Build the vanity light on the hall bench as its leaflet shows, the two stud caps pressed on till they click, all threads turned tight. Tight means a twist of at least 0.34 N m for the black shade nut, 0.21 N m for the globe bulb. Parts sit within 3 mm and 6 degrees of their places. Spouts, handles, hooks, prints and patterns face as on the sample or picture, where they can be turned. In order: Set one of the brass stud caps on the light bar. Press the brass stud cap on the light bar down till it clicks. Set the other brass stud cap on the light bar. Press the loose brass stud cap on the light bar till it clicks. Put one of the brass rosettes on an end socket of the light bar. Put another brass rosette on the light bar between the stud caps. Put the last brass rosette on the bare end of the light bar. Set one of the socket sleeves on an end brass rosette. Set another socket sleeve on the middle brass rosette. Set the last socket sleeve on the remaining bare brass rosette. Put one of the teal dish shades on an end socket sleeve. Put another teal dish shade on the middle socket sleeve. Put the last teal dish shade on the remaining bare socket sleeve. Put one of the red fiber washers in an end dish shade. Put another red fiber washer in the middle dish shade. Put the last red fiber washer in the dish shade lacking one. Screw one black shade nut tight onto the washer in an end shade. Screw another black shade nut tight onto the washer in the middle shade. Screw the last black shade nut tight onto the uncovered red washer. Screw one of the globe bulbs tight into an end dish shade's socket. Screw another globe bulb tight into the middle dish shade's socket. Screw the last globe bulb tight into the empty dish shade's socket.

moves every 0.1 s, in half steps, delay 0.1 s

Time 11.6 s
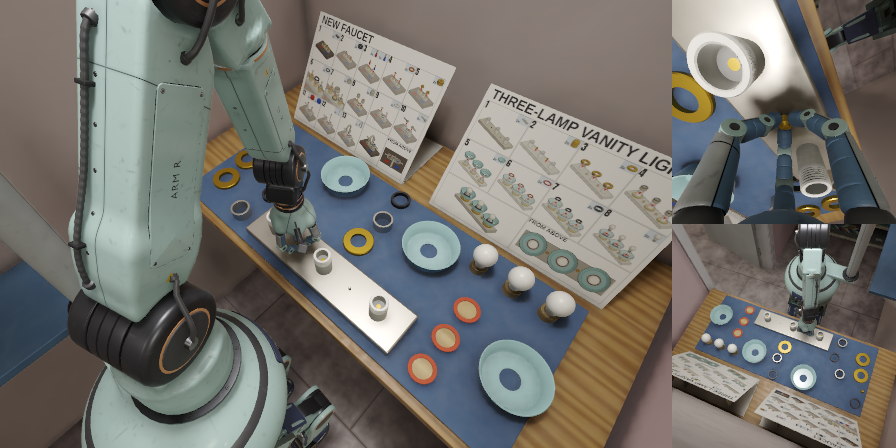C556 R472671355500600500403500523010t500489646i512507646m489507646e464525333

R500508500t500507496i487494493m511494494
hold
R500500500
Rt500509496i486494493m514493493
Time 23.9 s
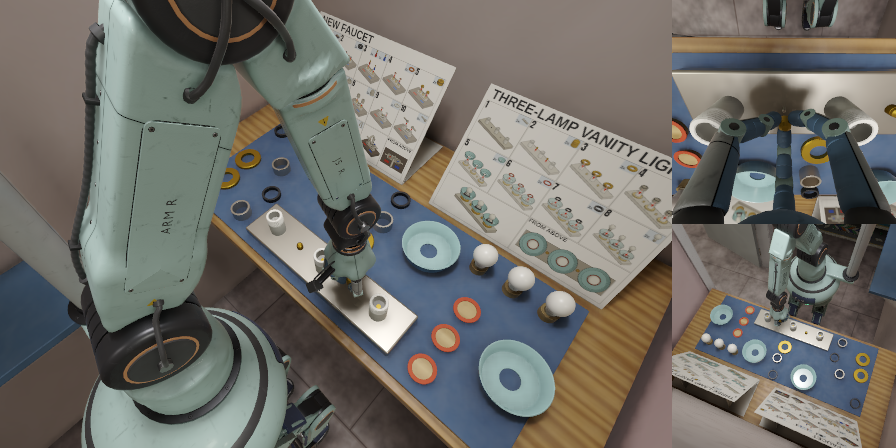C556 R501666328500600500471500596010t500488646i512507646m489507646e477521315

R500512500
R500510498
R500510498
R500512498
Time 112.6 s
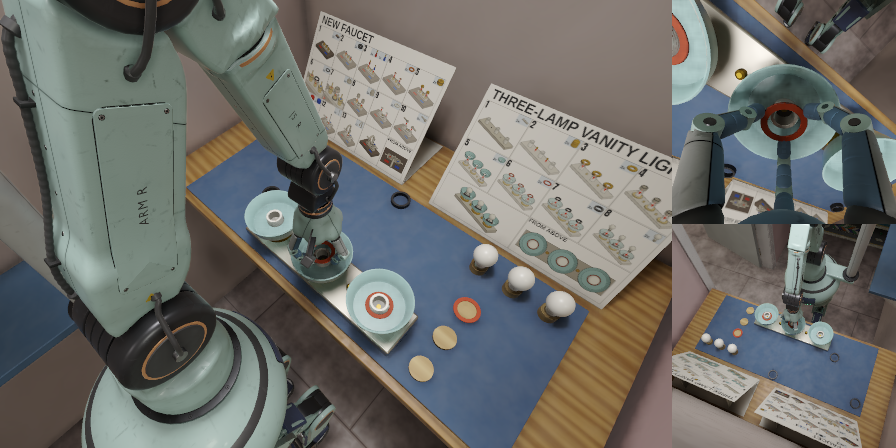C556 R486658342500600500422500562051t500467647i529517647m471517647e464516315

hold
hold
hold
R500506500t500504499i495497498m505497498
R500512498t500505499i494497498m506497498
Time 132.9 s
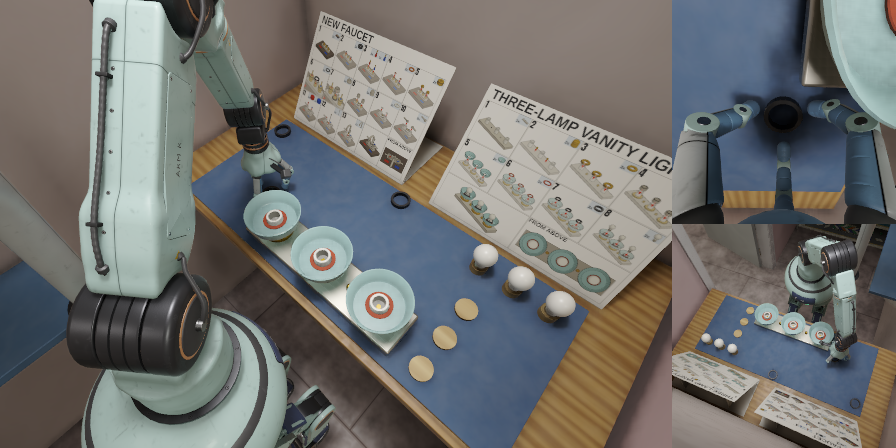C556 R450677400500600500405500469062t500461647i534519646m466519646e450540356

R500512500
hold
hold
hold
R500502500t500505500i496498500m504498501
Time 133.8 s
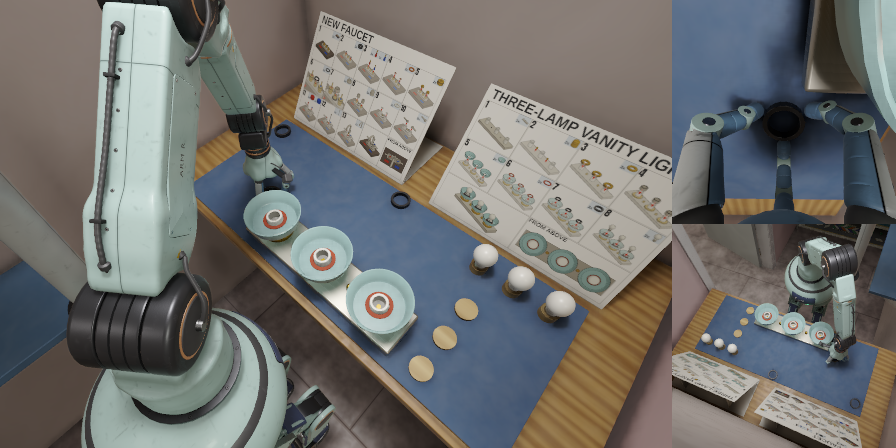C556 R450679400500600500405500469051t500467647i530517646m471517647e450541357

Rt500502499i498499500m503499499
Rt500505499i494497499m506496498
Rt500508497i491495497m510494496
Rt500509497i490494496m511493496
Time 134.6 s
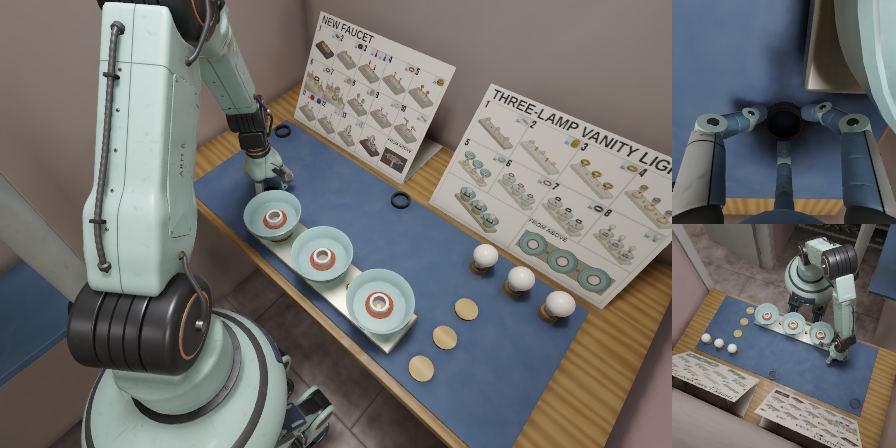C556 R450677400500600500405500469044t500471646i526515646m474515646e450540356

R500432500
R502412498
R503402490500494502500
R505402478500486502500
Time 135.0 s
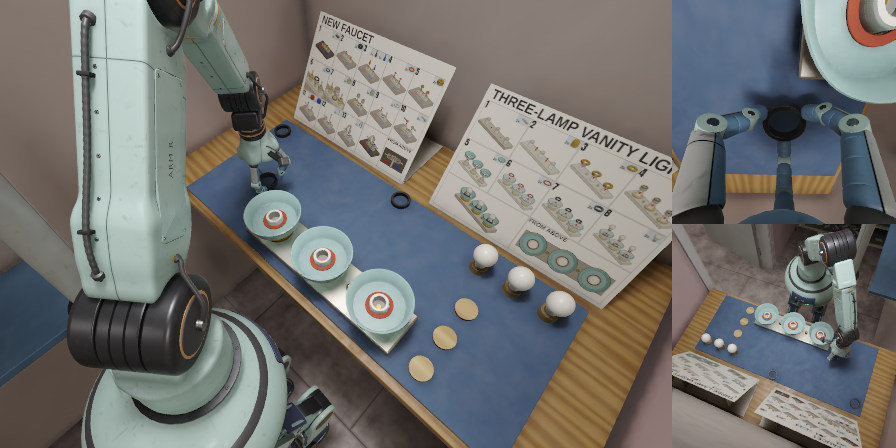C556 R450660400500600501406500467044t500471646i526515646m474515646e449529345

R512418455498478500500
R520438429498474500500
R523468413500472500500
R523496405500472500500
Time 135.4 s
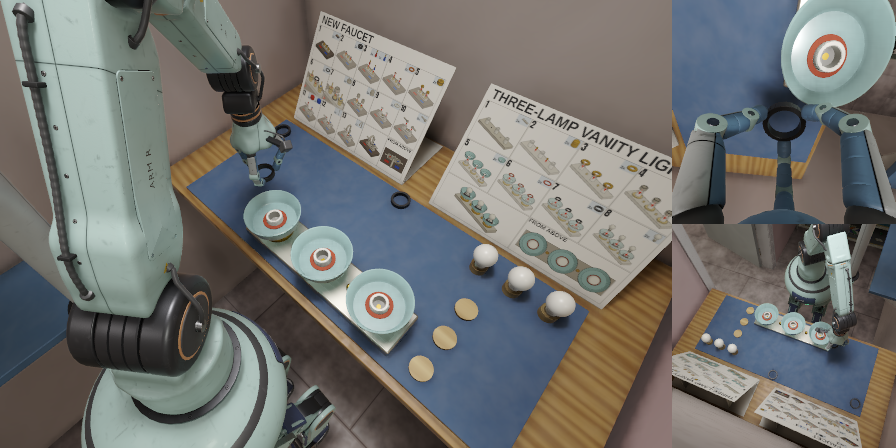C556 R453646386500600501413500451044t500471646i526515646m474515646e450518328

R525524407498474500500
R522540419498474500500
R513544449498476500500
R505540478498482500500
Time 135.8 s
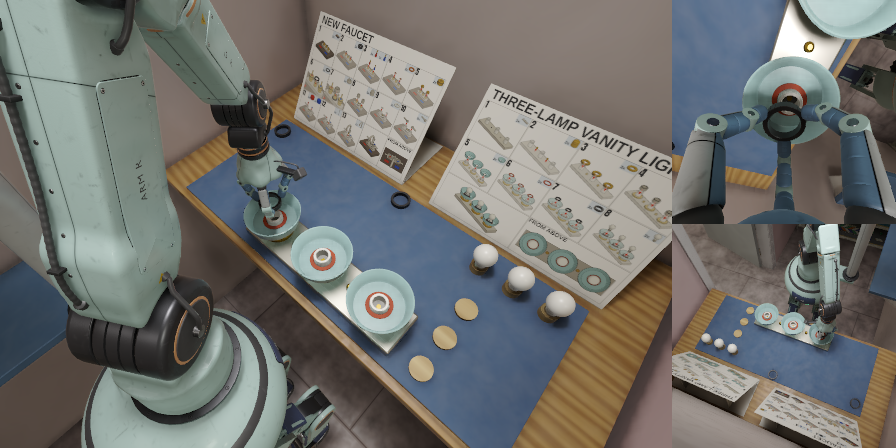C556 R458653369500600500424500435044t500471646i526515646m474515646e452517324

R500524494500490500500
R500508500
hold
hold
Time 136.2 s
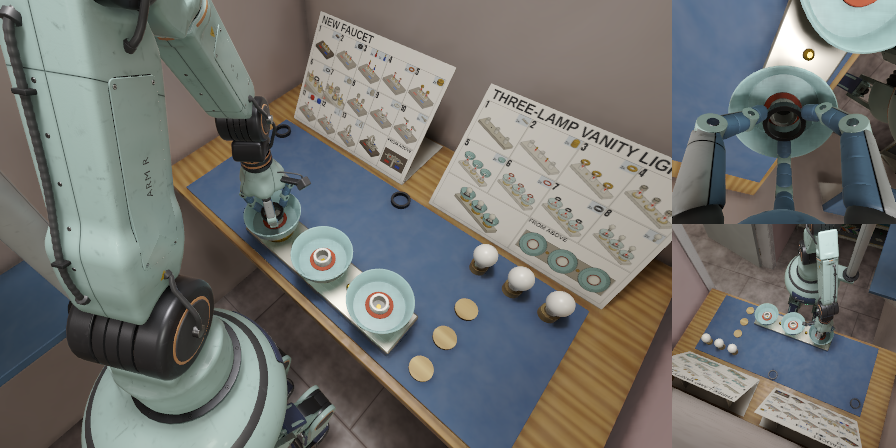C556 R458656368500600500427500432044t500471646i526515646m474515646e453518326

hold
R502506502
R502512502
R502516500
R500516500i490494496m510492496
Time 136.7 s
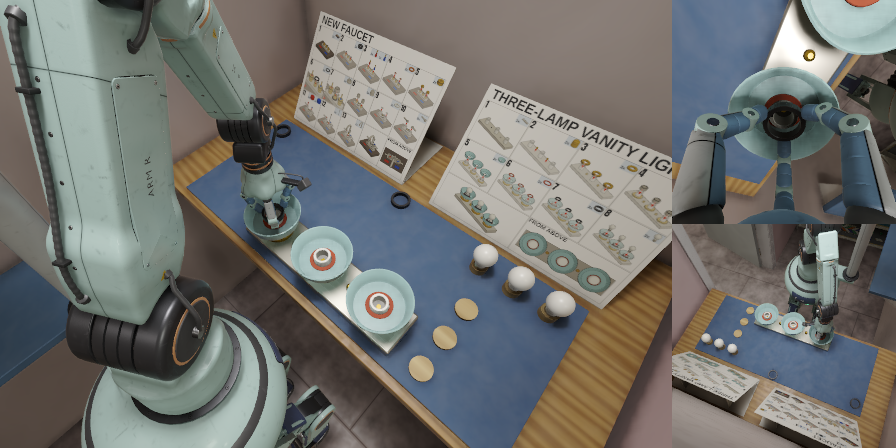C556 R458658369500600500427500432044t500471646i526515646m474515646e453519328

R500512500
hold
Rt500509497m511493496
Ri490493496m512492496
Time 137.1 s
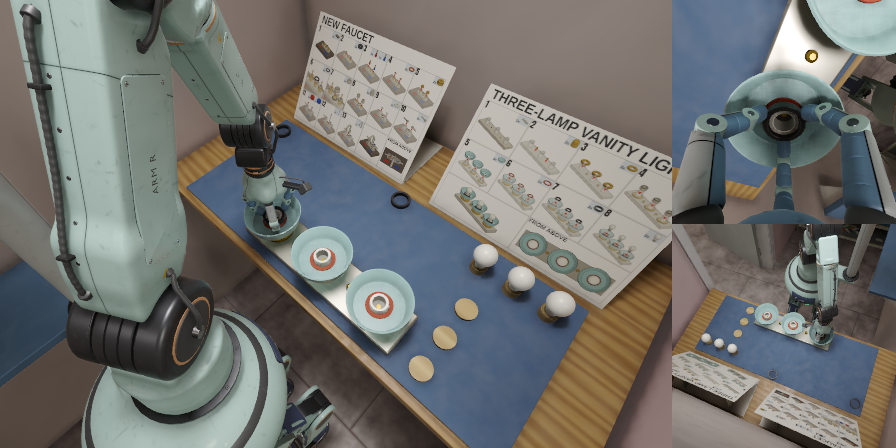C556 R458660369500600500427500432044t500470646i526515646m473515646e454520330

R500498500500508500500
R500498500500546500500
R500498500500586500500
R500498500498606500500
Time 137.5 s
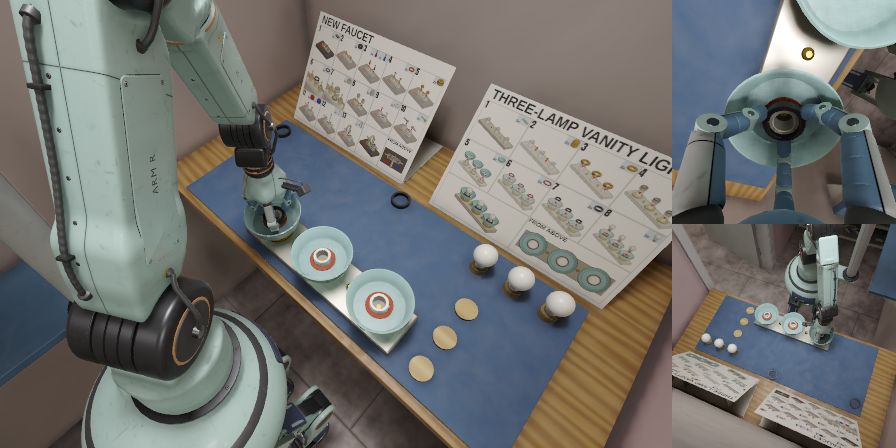C556 R458660369500600500413500450044t500470646i526514646m474515646e454520330

R500500500498610498500i490495497m510492496
R500500500500612498500
R500498500500612500500t500508498
R500498500500610500500m509493497
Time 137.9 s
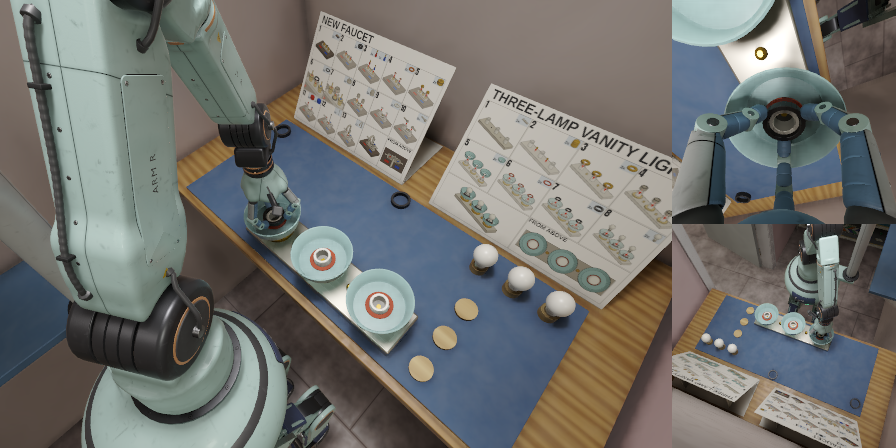C556 R458660369500600500404500529044t500470646i527514646m474515646e453520330

R500500500500612500500
R500500500500610500500t500507498i491496497m508493497
R500500500498610500500t500506498i492497497m506494497
R500500500498612500500i493497497
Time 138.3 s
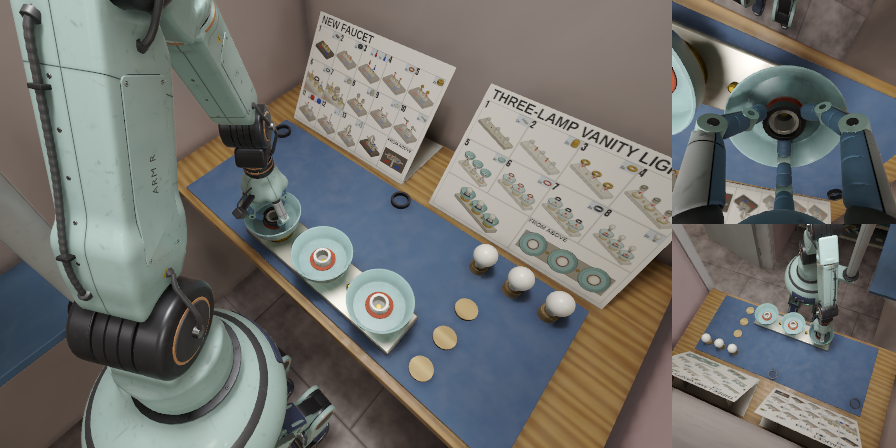C556 R458660369500600500457500590044t500470646i527514646m474515646e454520330

R500500500500610498500t500505498i494498498m505494498
R500500500500610498500t500506498i493497498m506494498
R500498500500612500500t500508498i491496498m508493497
R500500500500610500500t500509497i489495497m510492496
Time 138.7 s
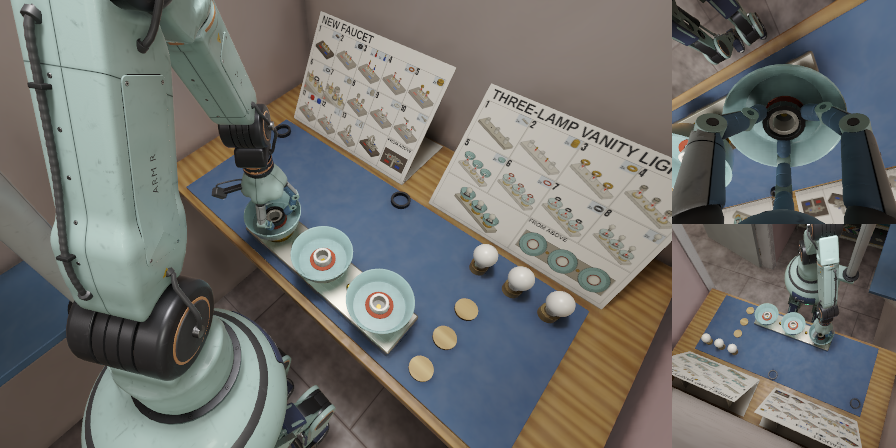C556 R458660369500600500537500593045t500470646i527515646m473515646e453520330

R500500500500610500500
R500500500500610500500i491496497m509493497
R500500500500612498500t500507498i492496497m508493497
R500500500498610498500
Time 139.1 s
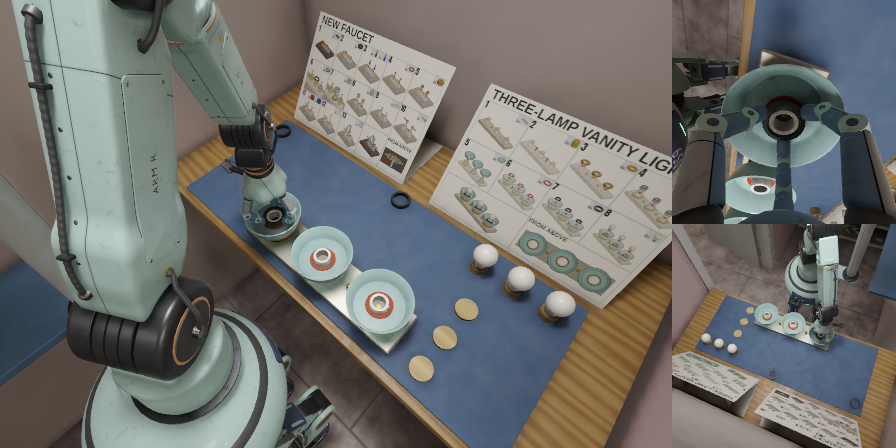C556 R458661369500600500594500535044t500470646i526515646m473515646e453520330

R500500500498610500500i493497498m507494497
R502500500500610500500t500506498
R502500500500610498500
R500500500500612498500
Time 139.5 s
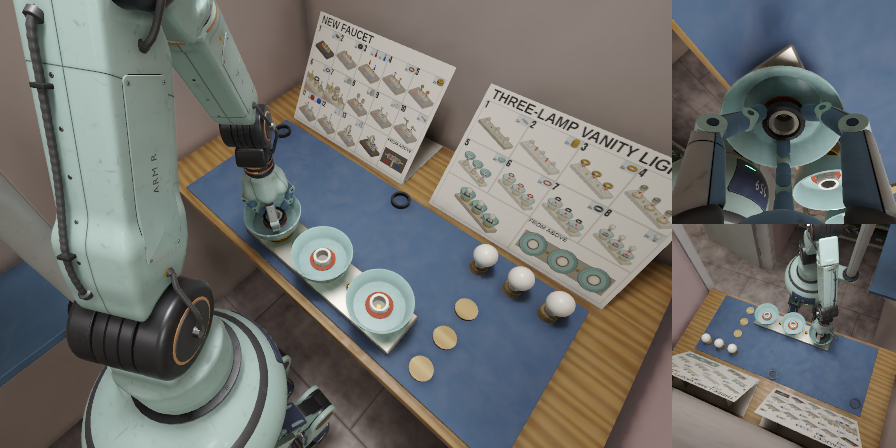C556 R458661369500600500589500455044t500469646i526514646m473514646e454520330

R500500500500610500500t500508498i493496498m508494497
R500500500500610500500
R500500500498602498500i492496497m509493496
R500500500498564498500
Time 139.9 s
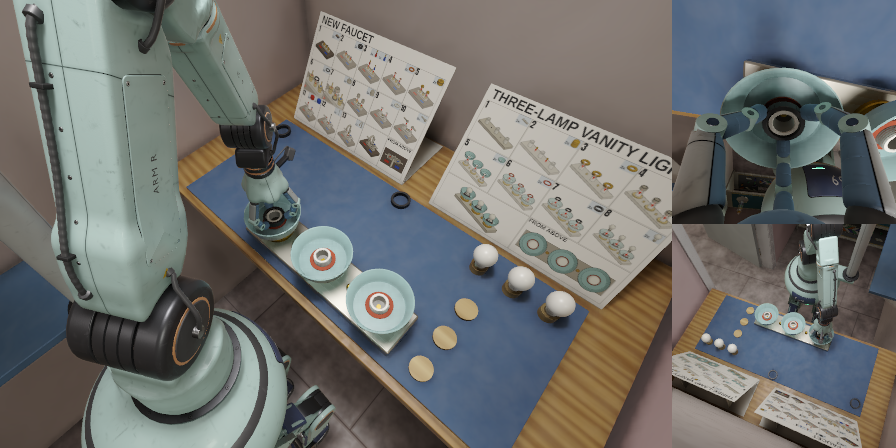C556 R458661369500600500529500404044t500470646i526515646m473515646e454520331

R500500500500526500500t500507498i493496498m508494497
hold
Rt500506498m507494497
Rt500505498i495498498m505496498
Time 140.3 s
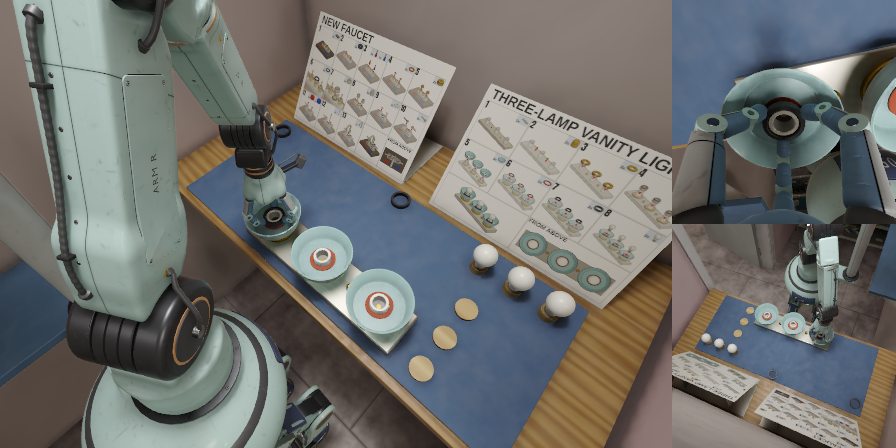C556 R458661369500600500509500400044t500470646i526514646m473515646e454520330

R502498502500496500500t500502500i498499500m502499500
R502498500500486500500t500499500i501500500m499501500
R500500500500450500500t500497500i503501500m498501500
R500500500500412500500t500495500i505502500m497502500
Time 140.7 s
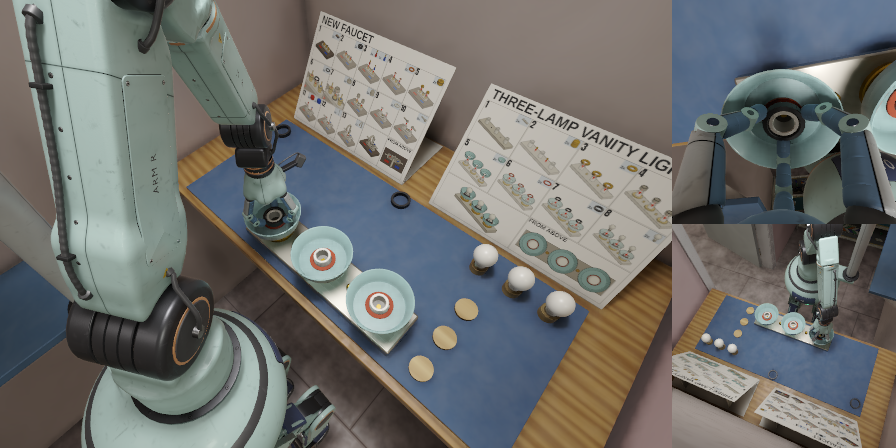C556 R458661369500600500519500402047t500469647i527516646m471515647e454520330

R500500500500394502500
R500500500500392502500i502501500
R500500500500388500500m499501500
R498500500500388500500t500499500i500501500
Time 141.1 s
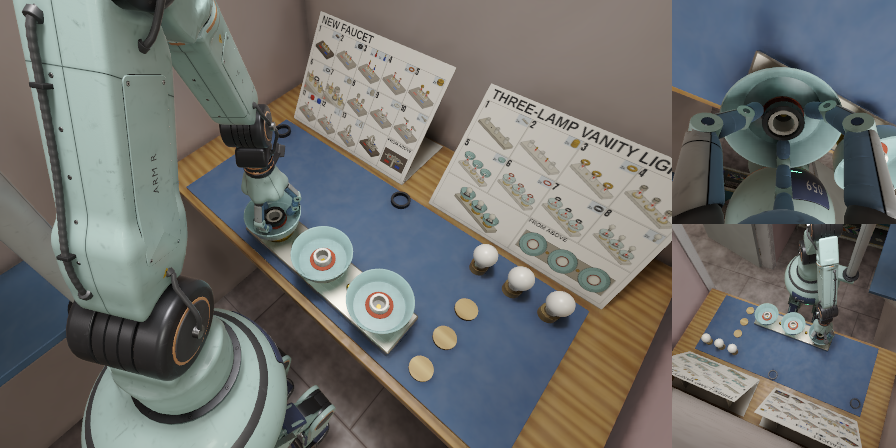C556 R458661369500600500582500443055t500464647i531517646m469517647e454520330

R498500498500390502500
R500500498500390502500m500501500
R502500500500392502500
R500500502500390502500
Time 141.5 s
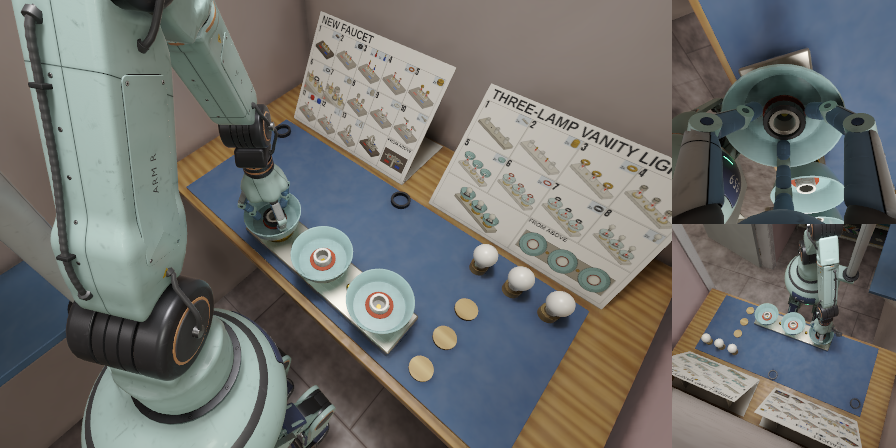C556 R458661369500600500598500522056t500464647i531518646m469518647e454520330

R500500500502388500500
R500500500502388500500
R500500500500390502500
R500500500500390502500
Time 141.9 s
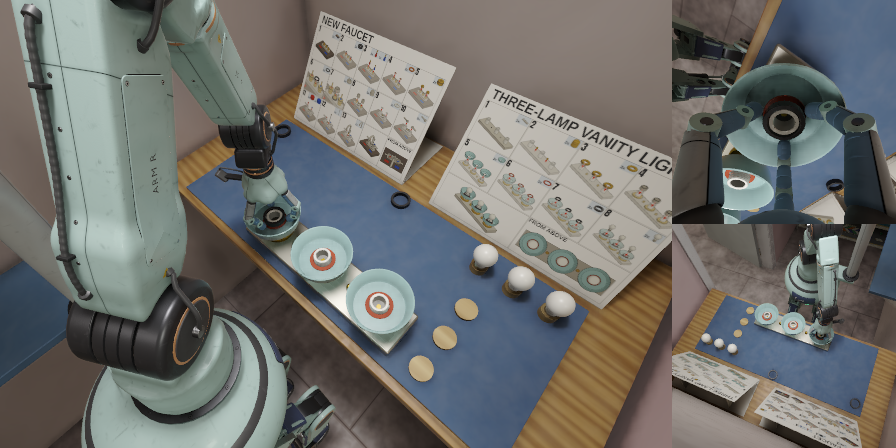C556 R458661369500600500550500586056t500464647i531518646m469518647e454520330

R500500500500388500500
R500500500500388500500
R500500500500390500500
R500500500500388500500
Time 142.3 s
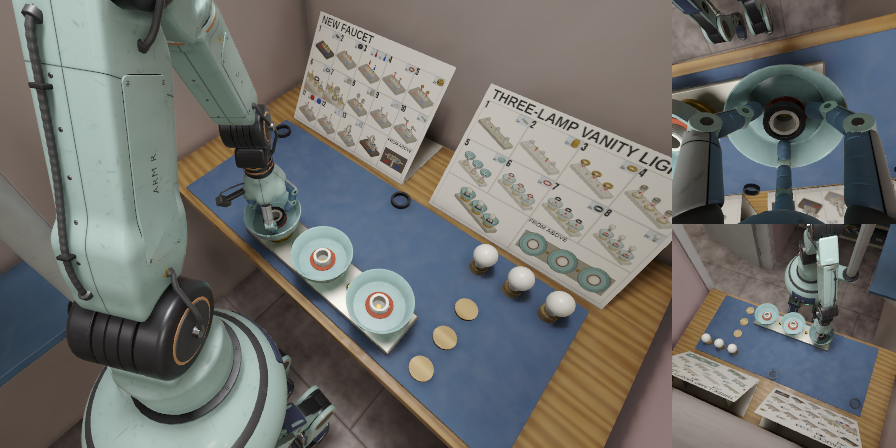C556 R458661369500600500470500595056t500464647i531518646m469518647e454520330

R500500500500390500500
R500500500500390502500
R500500500500388502500
R500500500500396500500
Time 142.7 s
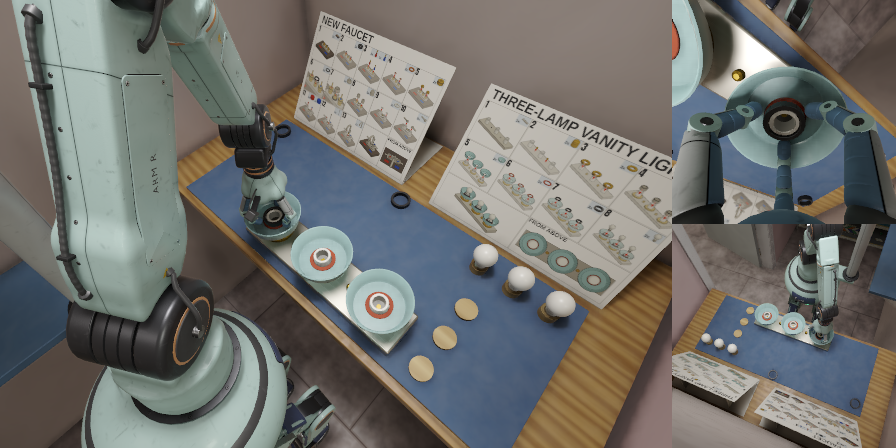C556 R458661369500600500409500543056t500464647i531518646m469518647e454520330

R500500500500436500500
hold
hold
R500500500500500500500
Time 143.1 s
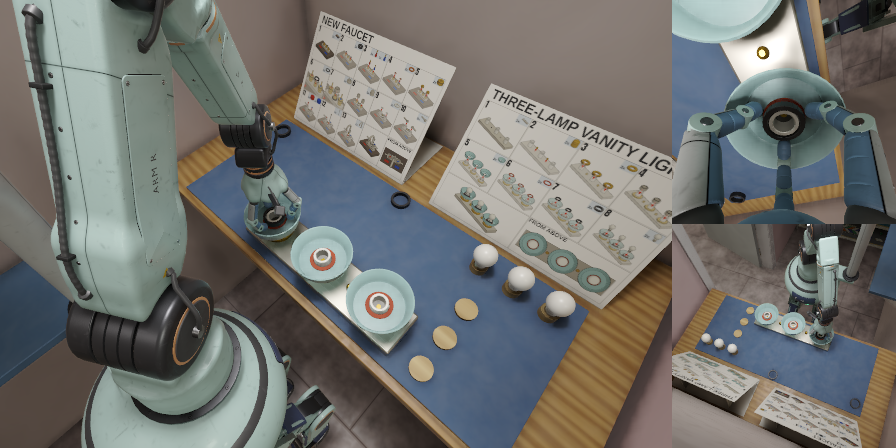C556 R458661369500600500400500505056t500464647i531518646m469518647e454520330

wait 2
R500500500500504500500t500505500i496498501m505497500
R500500500500506500500
R500500500500510500500t500505500i496497500m505497500
R500500500500522500500t500505500i495497500m502499500
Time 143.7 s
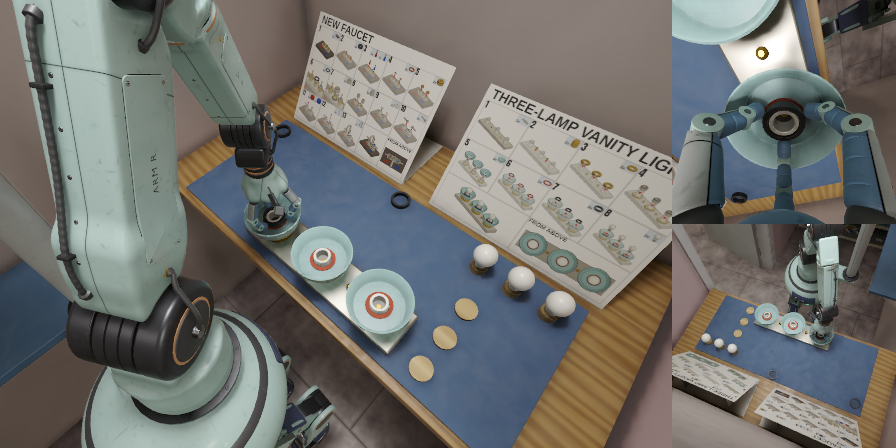C556 R458661369500600500400500508048t500468647i528517647m472516647e454520330

R500500500500560500500t500501500i495497500m501499500
R500500500500598498500t500503499i495498498m505496498
R500502500500614498500t500508497i490494496m511492496
R500502500500618500500t500513495i484491493m517489493
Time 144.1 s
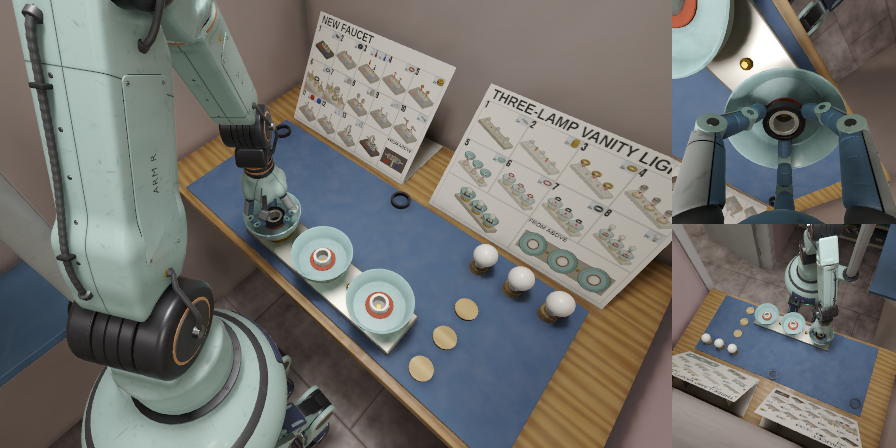C556 R458661369500600500418500557046t500469647i527515647m473516647e453520331

R502500500500620500500
R502500500500620500500
R500500500500622498500i484492493
R500500500498620498500
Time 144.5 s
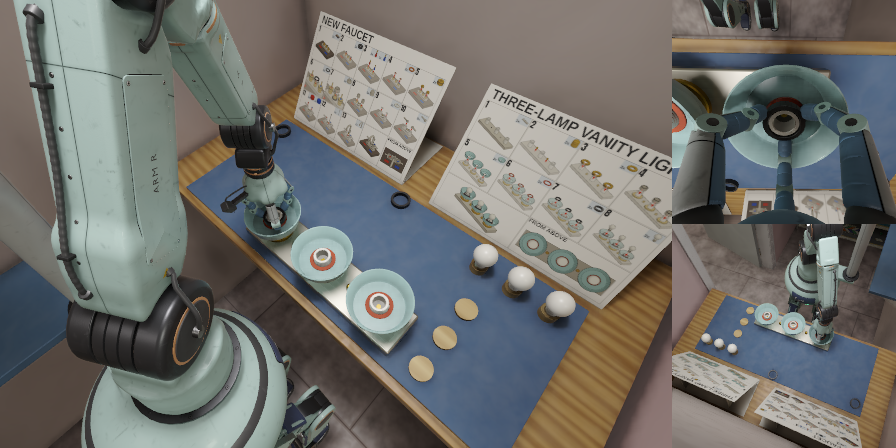C556 R458661369500600500493500600044t500470646i526514647m475516647e454520331

R500500500498620500500m514489493
R500500500500620500500
R500500500500622498500
R500500498500620498500
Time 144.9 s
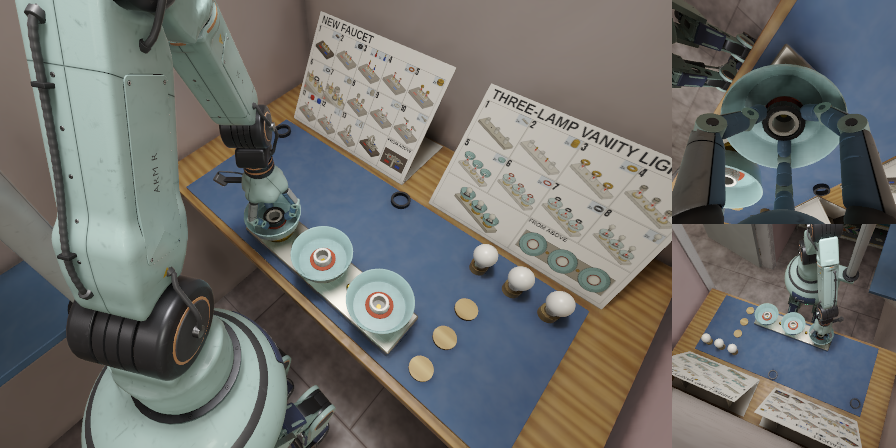C556 R458661369500600500573500568044t500470646i526514646m474515646e454520331

R500500498500620500500
R500500500500620500500
R500500500500620500500
R500500500500618498500
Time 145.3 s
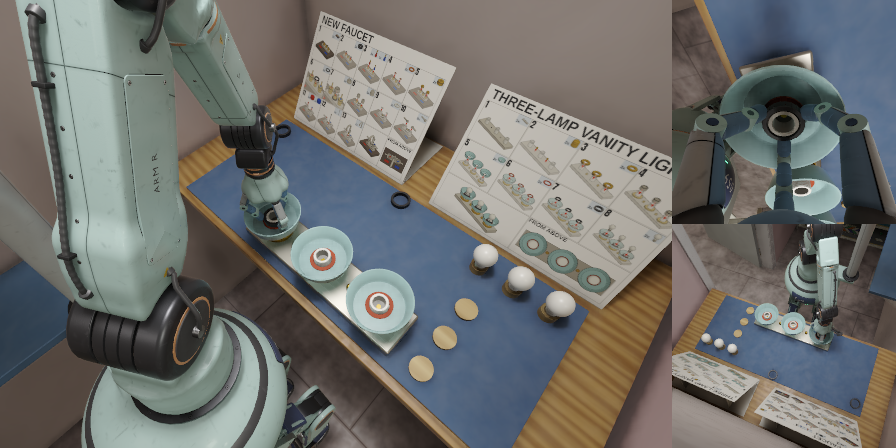C556 R458661369500600500599500486044t500470646i526515646m474515646e454521331

R500500500498620498500
R500500500498620500500
R500500500500622500500
R500498500500612498500
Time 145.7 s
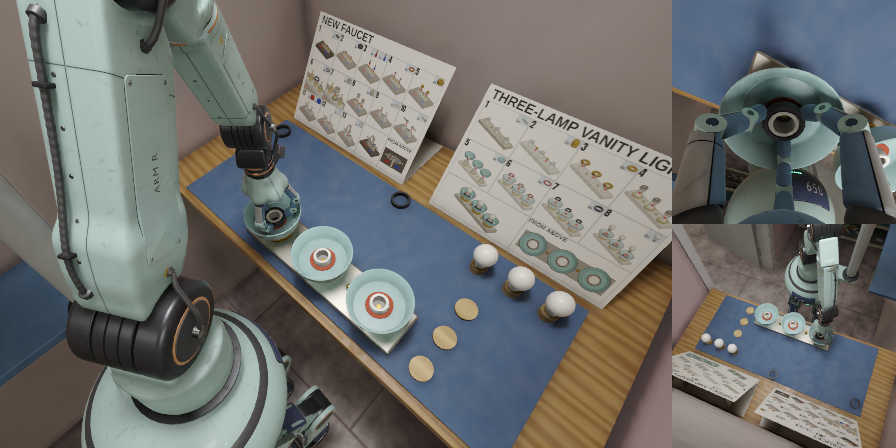C556 R458661369499600500551500414044t500470646i525515646m474515646e454521331

R500498500500568498500
R500500500500526500500
hold
hold
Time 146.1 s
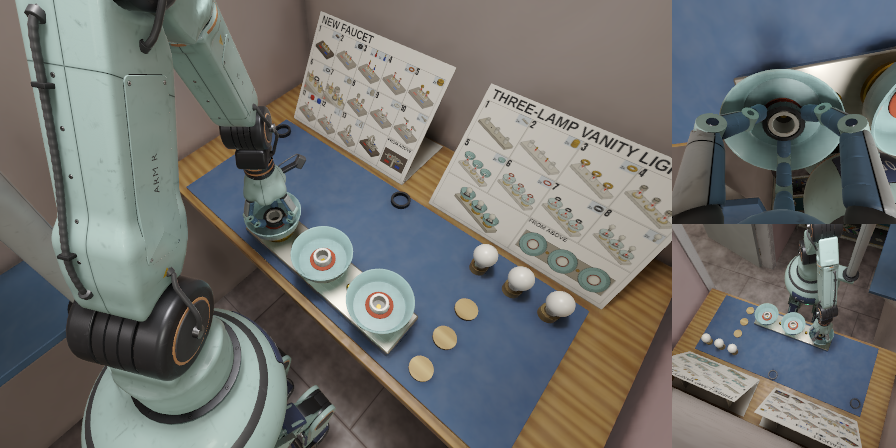C556 R458661369500600500510500401044t500470646i525515646m474515646e454521331

R500498500500496500500t500509497i489494496m512492495
R500498500500486500500t500503499i496498499m504497499
R500500500500450500500t500499500i501500500m499501500
R498500500500412500500t500497500i503501500m498502500
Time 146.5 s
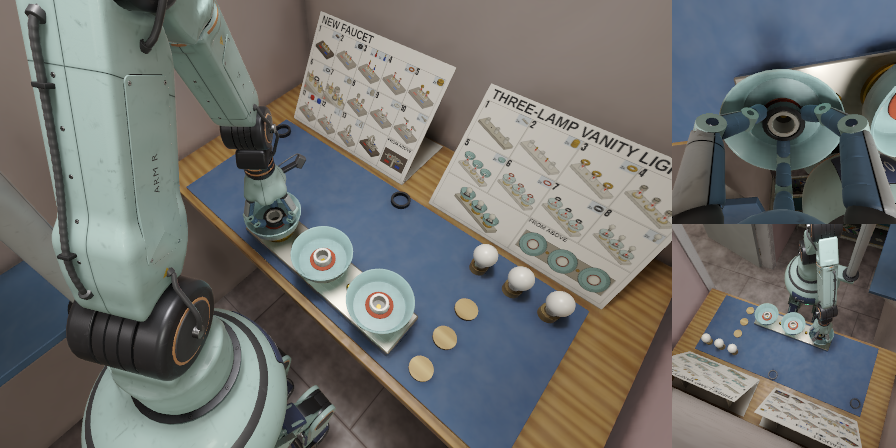C556 R458661369500600500520500402045t500469646i525516646m472515647e454520331

R498500500500396500500t500496500i504502500m497503500
R500500500500392500500t500496500
R500500500500390500500t500498500
R500500500500388502500i502500500m498501500
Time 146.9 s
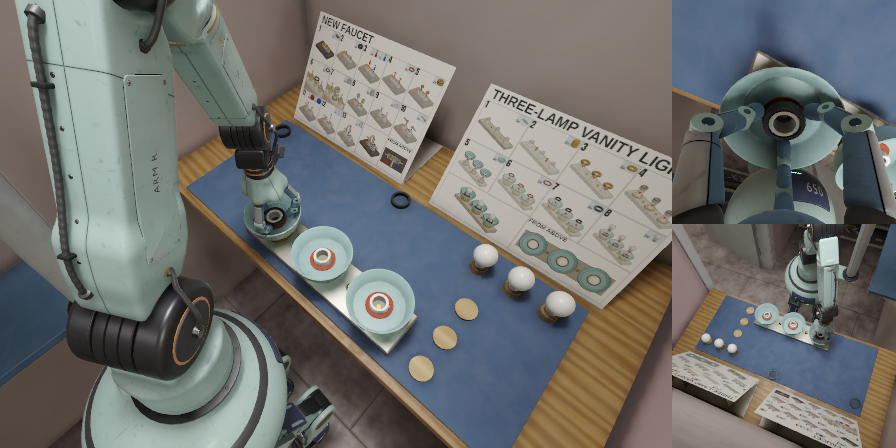C556 R458661369500600500582500443053t500465646i529518646m470517647e454521331

R500500500500390502500t500499500i502500500
R502500500500390500500
R500500500500388500500
R500500500500388502500
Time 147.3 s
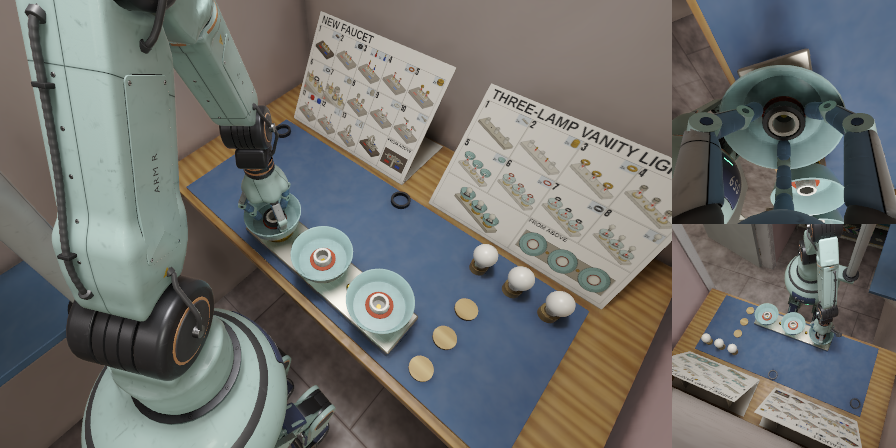C556 R458661369500600500597500522056t500464646i531518646m468518647e454521331

R500500500500390502500
R500500500500392500500
R500500500500390500500
R500500500500390502500
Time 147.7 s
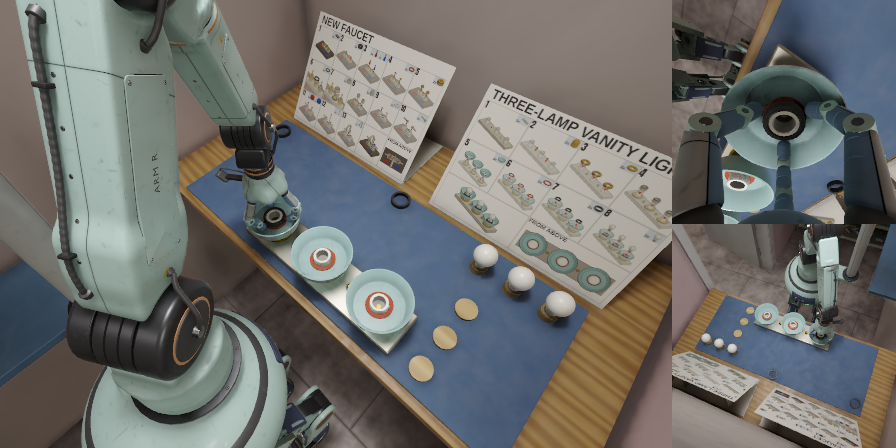C556 R458661369500600500550500586056t500464646i531518646m468518647e454521331

R500500500500390502500
R500500500502390502500
R500500500502388500500
R500500500500390500500
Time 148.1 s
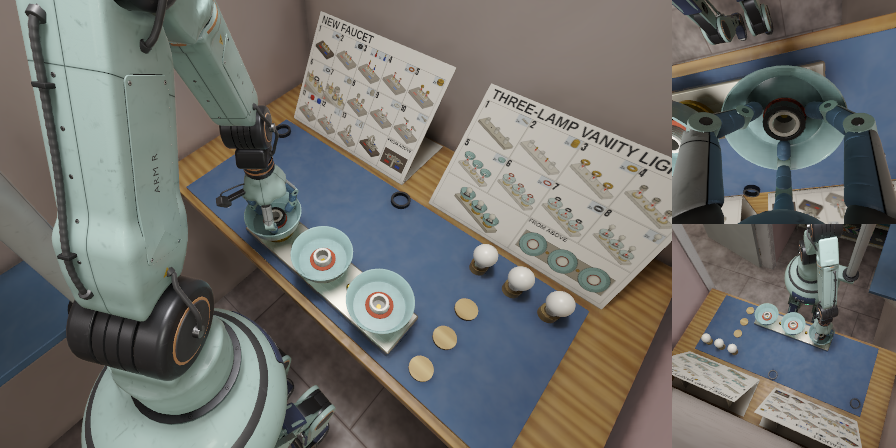C556 R458661369500600500471500596056t500464646i531518646m468518647e454520331

R500500500500390500500
R500500500500390500500
R500500500500388500500
R500500500500396500500
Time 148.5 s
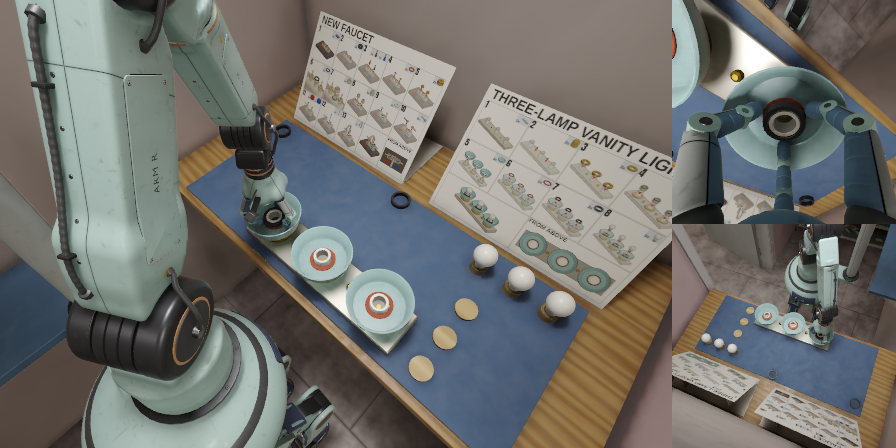C556 R458661369500600500410500544056t500464646i531518646m468518647e454521331

R500500500500434500500
hold
hold
hold
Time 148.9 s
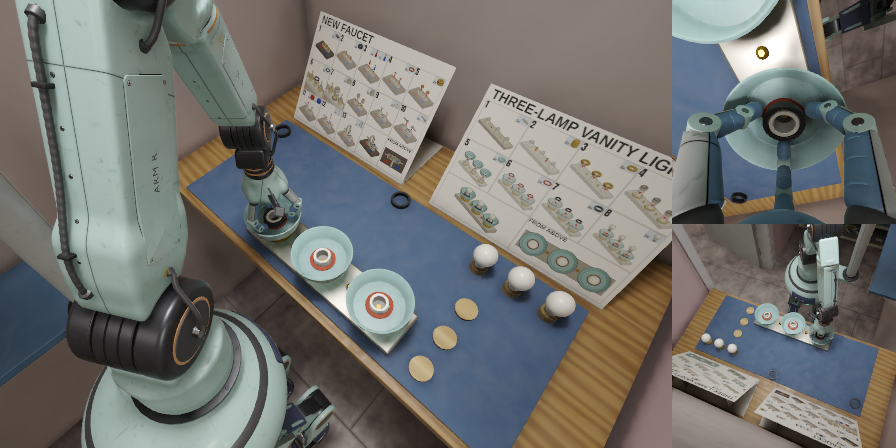C556 R458661369500600500400500506056t500464646i531518646m468518647e454521331

R500500500500504500500t500504500i496498500m505497500
R500500500500506500500
R500500500500510500500t500504500i496498500m505497500
R500500500500522500500t500504500i496498500m505497500
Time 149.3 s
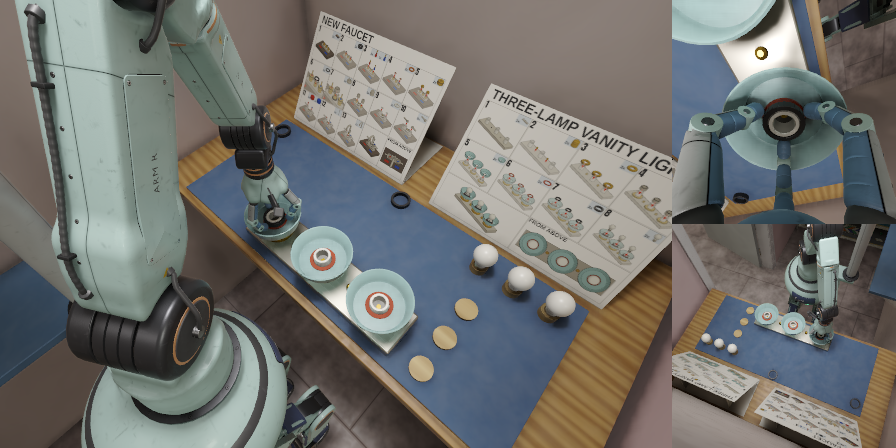C556 R458661369500600500400500509049t500467646i528516646m472516647e454520331

R500500500500560500500t500504500i496498500m501500499
R500500500500598500500t500499500i499500500m501499499
R500500500500616500500t500504499i494497498m507495497
R500500500500618500500t500509497i488494495m513491495
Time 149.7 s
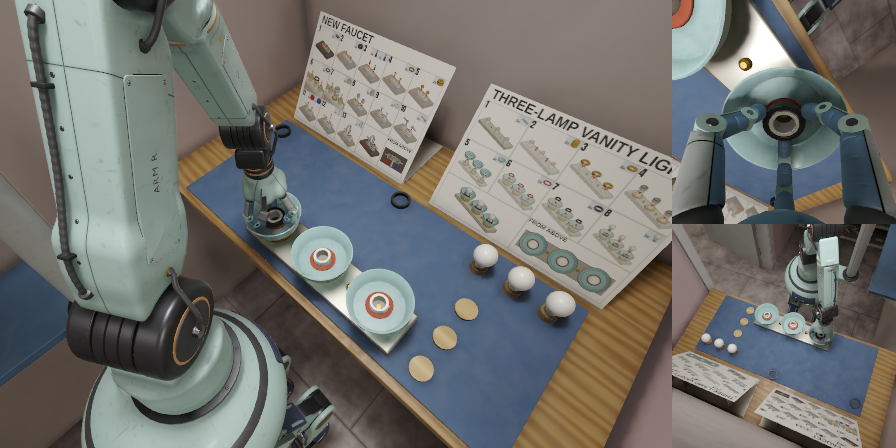C556 R458661369500600500418500558047t500468647i527515647m473516647e454520331

R502500500498620500500t500513496i484492494m516489494
R502500500498620500500
R500500500500618498500t500511496
R500500500500618498500i484493494
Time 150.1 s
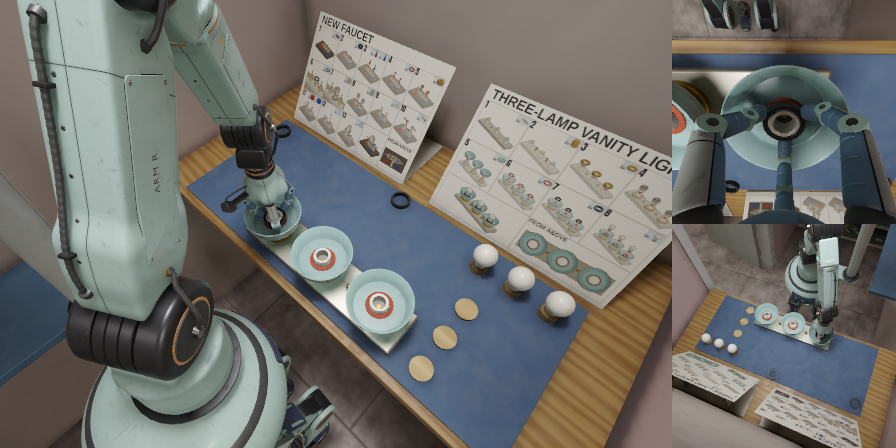C556 R458661369500600500494500600044t500470646i527514646m475515646e454521331

R500500500500618500500
R500500500500620500500
R500500500500620500500
R500500500500618498500
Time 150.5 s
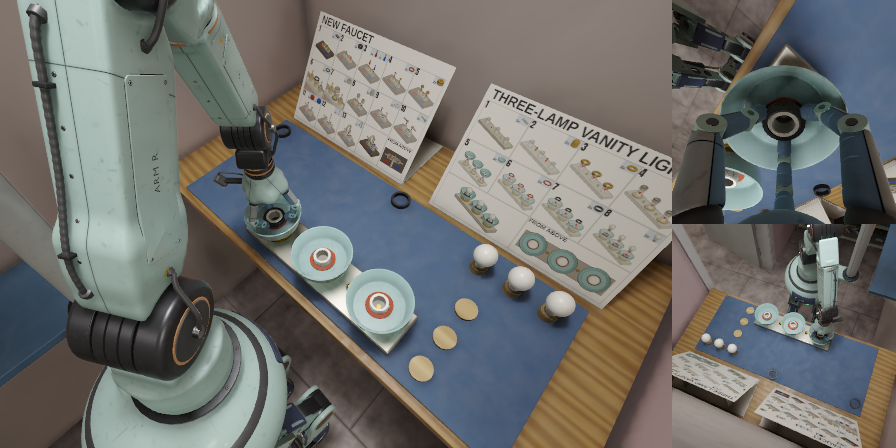C556 R458662369500600500573500568044t500470646i526514646m475515646e454521331

R500500500498618498500
R500500500500618500500
R500500500500620500500
R500500498500620500500
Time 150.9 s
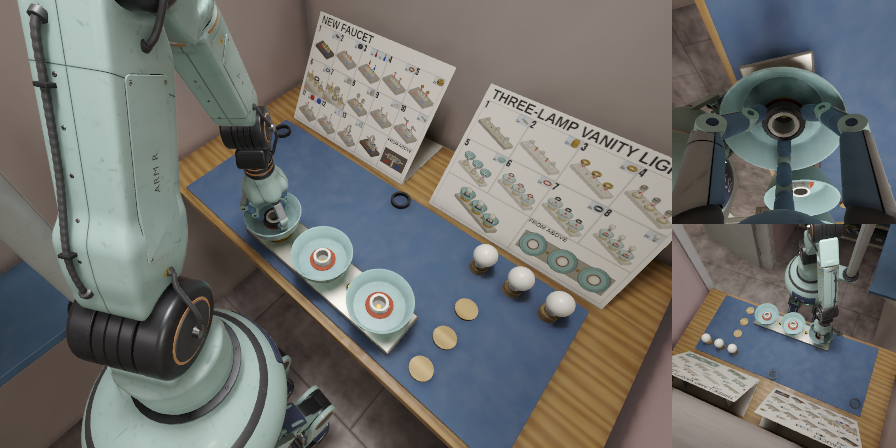C556 R458662369500600500599500486044t500470646i526514646m474515647e454521331

R500500500500618498500
R500500500498620498500
R500500500500620500500
R500500500500612500500
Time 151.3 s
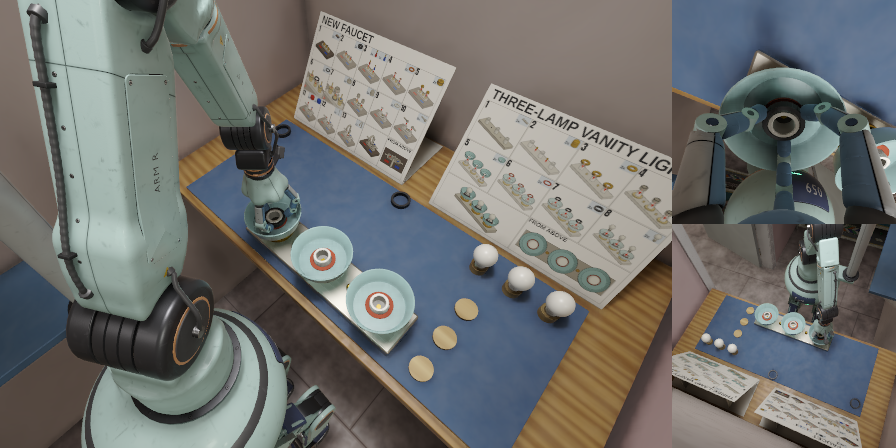C556 R458662369500600500552500415043t500470646i526514646m474515647e454521331

R500500500500570500500
R500500500500524500500
hold
hold
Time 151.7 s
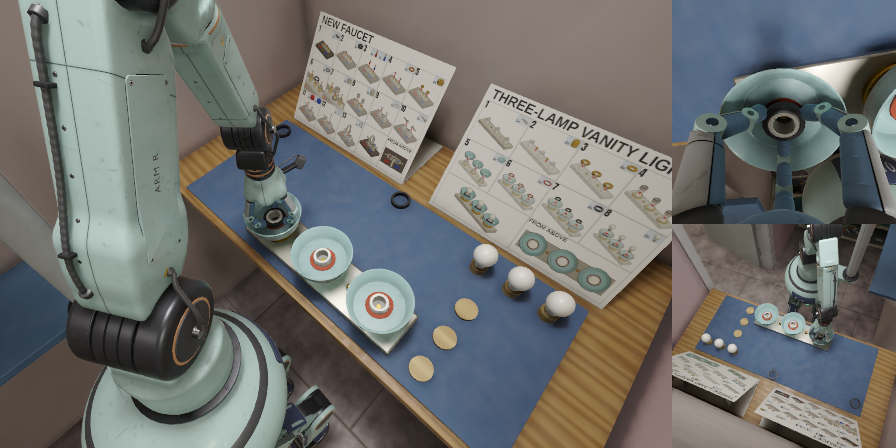C556 R458662369500600500512500401044t500470646i526514646m474515647e454521331

R500500500500498500500t500506498i492497497m508495497
R500500500500488500500t500501500i499500500m501500500
R500500500500450500500t500498500i502501500m498501500
R500500500500412500500t500496500i504501500m497502500
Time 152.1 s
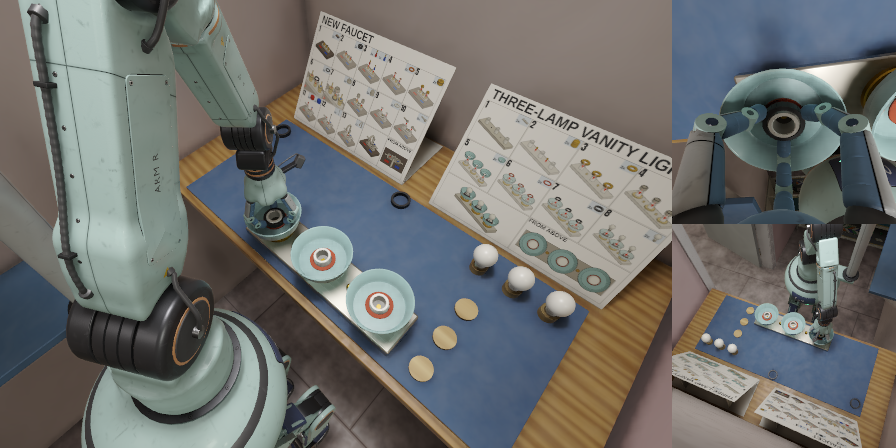C556 R458662369500600500528500404046t500469646i526516646m472515647e454521331

R500500500500392500500t500496500i504501500m497502500
R500500500500390500500i503501500
R500500500500390500500i502501500m498502500
R500500500500390502500t500499500i501501500
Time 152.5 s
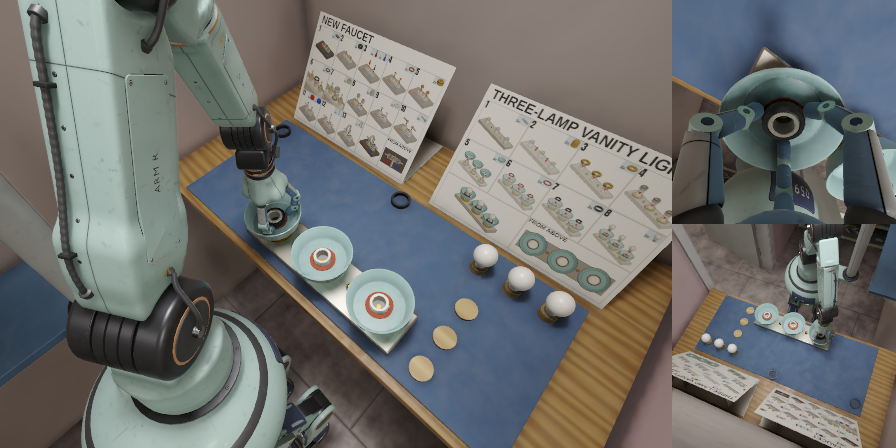C556 R458662369500600500589500454054t500465646i530517646m470517647e454521331

R500500500500390502500i501501500
R500500500500388500500t500499500
R500500500500388500500
R500500500500390502500
